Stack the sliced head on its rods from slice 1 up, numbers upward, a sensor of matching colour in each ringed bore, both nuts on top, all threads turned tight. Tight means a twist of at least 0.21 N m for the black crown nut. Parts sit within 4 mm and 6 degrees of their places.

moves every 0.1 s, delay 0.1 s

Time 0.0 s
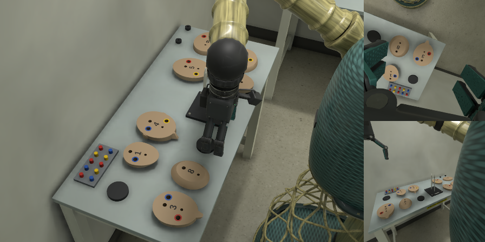C546 R523683416500600500469500405112e544627534

hold
B495500500
B483500500
B469500500
B457500500
B450500500
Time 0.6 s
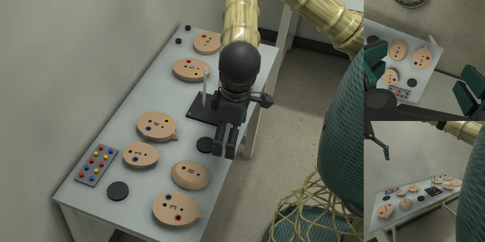C546 R532683414501600500469500405112e551627532

B448500500
B450500500
B458500500
B471500500
B486500500
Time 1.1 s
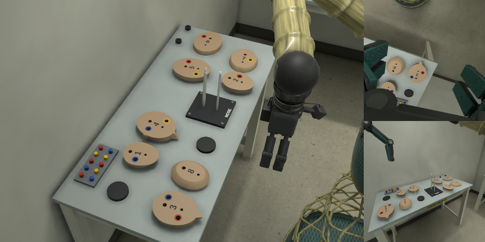C546 R558682405500600500469500405112e576627524

hold
hold
hold
hold
hold
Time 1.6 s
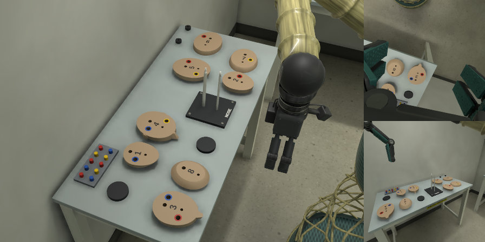C546 R559682405500600500469500405112e580627523

hold
R493495505500503501500 B500500500
R485491511500508502500
R474501519501517505500
R464514526501525507500
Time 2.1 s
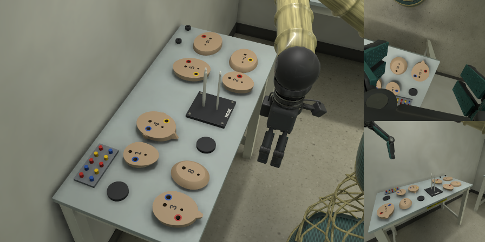C546 R552681410496600501456499410112e582625526

R462522528501529508500
R463524527500530510500
R466525524499530511500
R468525523499530512500
R468526523498530512500
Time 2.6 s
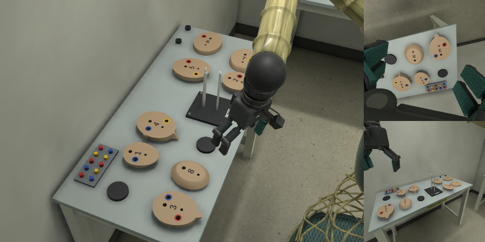C546 R532695424481598507415487449112e585621530

R469525522497530513500
R470525522496529514500
R472525521495528514500
R472525520494528514500
R472525520493528515500
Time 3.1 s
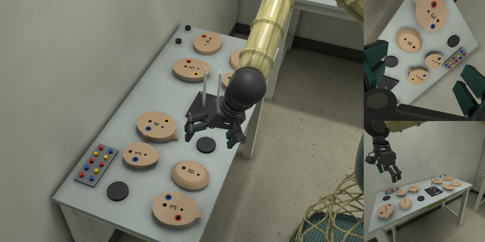C546 R517708435465593514406465497112e587619530

R473525520492527516500
R473525519492526517500
R473526519490525517500
R473527519489525518500
R473527520488524519500
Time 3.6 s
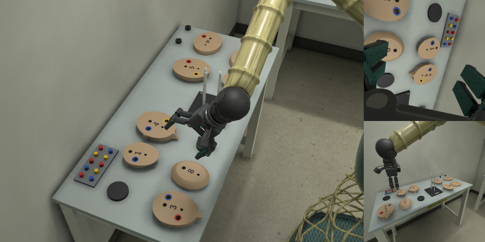C546 R501722446448582522433444549112e585620527

R473527519486522519500
R473528519485521519500
R472528520484520519500
R471530520482519519500
R471531520481518519500
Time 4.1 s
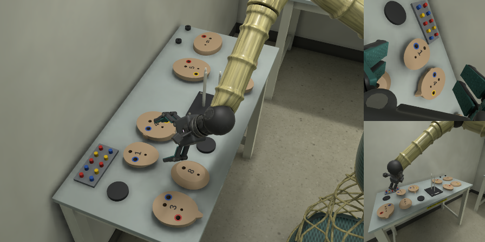C546 R485737457432568527482448584112e578630526

R471533521479516519500
R470535521478514519500
R470536521477513517500
R472536520478511514500
R479530516485507510500
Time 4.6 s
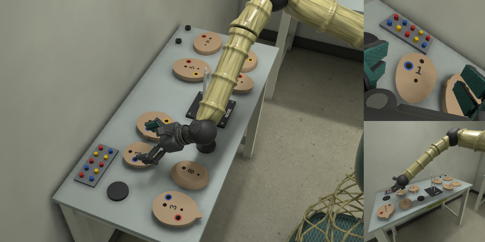C546 R467757470419553524523491597112e569662540

R487522509492503506500
R494511503
R499504500
hold
hold
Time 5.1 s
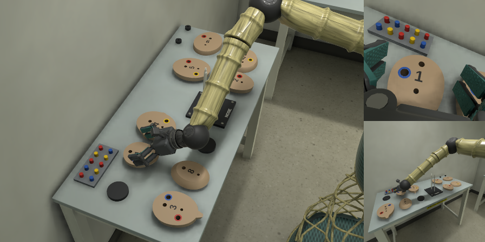C546 R463763473417551523526499597112e568669543

R498505500
R495510500499500500500
R495513500
R496513501
R497512501500500501500
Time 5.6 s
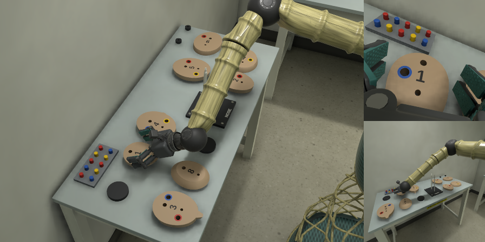C546 R461768473417551522526500597112e567672542

R497511501
R499507500
R500502500
hold
R500500500
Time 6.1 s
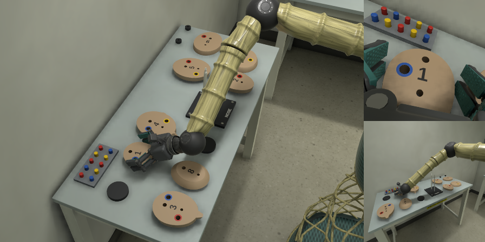C546 R460772473416550522526500597112e566676542

R500500500500500500460
R500500500500500500460
R500499500500500500460
R500500500500500500460
R500499500500500500490
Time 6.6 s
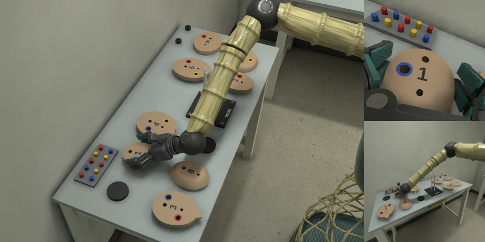C546 R460772473416550522526500597102e566676542

R500495500500500500490
R500488500500500500490
R503480502
R507473505
R516467515500501500500
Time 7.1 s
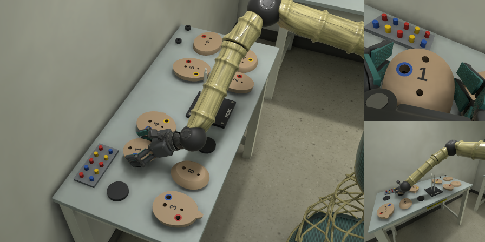C546 R462764475416550522526500597102e568671544

R526465524500502500500
R532464531500502500500
R534465533500502499500e527466533
R535466533500503499500e529467532
R536467533500503500500e531471532
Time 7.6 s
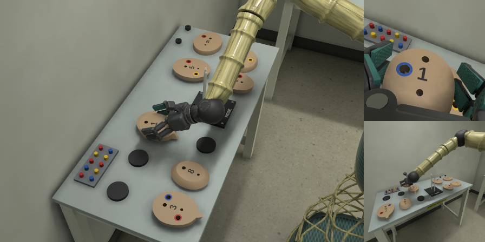C546 R477747489417550524528501596102e578657559

R536469533500503500500
R536470535500503500500
R537470535500503500500
R537471535500503499500
R537473535501504499500
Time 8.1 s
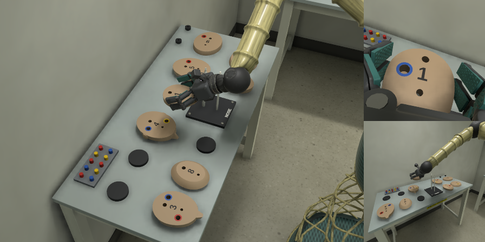C546 R499728510418550528533501594102e603640581

R538475536
R537478534500503500500
R535481533
R535487533500502500500
R534494532500503500500
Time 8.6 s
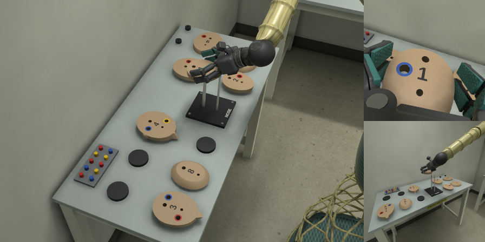C546 R520717528419550532537501593102e628635598

R524504523
R512512512
R504510504
R501503501
hold
